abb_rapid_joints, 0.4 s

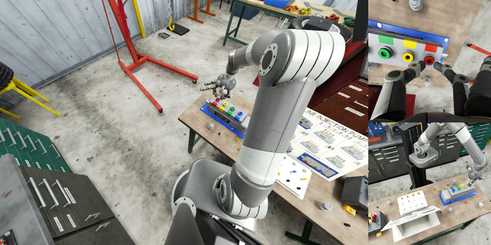R joints -13 31 1 97 -11 59 -83, 618 153 176, 2 7 -100, 20 98 7, 18, tips 0 -22 176, 30 125 157, 0 20 178, -30 125 157. Torso joints 819. Base. Camera 2 180 820, 46 17 -87, 35 -94 0
MoveAbsJ [-13.1,31.4,0.6,96.7,-11.3,58.5,-83.1], vmax, fine, tool0;
g_MoveTo 18.4;
Set_thumb [0.0,-21.9,175.9];
Set_index [30.3,124.8,157.0];
Set_middle [0.0,19.8,178.2];
Set_ring [-30.3,124.8,156.9];
Set_torso [818.6];
Set_base [0.0,0.0,0.0];

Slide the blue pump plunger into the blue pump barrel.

MoveAbsJ [-8.1,24.8,0.4,103.6,-11.0,58.6,-88.4], vmax, fine, tool0;
g_MoveTo 22.6;
Set_thumb [0.0,-23.9,175.9];
Set_index [30.3,124.0,157.2];
Set_middle [0.0,21.7,178.2];
Set_ring [-30.3,123.8,157.7];
